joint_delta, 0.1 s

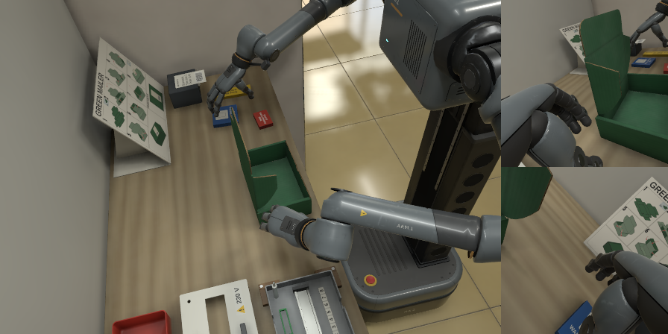R joints -1 59 -23 114 40 -49 20, 521 -305 902, 0 2 -100, 96 29 1, 96, tips 17 -21 117, 30 115 118, 6 116 120, -19 116 116. L joints -3 68 -18 120 93 -41 -13, 462 213 947, -11 -41 -90, -79 59 -17, 41, tips 17 -18 123, 26 -75 125, 6 -76 125, -15 -76 121. Torso joints 752. Base. Camera 553 726 1776, -3 -65 -76, -98 19 -12

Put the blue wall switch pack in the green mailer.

R508462509462430474576500t500499500i500501500m500500500r500500500 L509518486516469485463501t500500500i500499500m500501500r500500500 B500500500
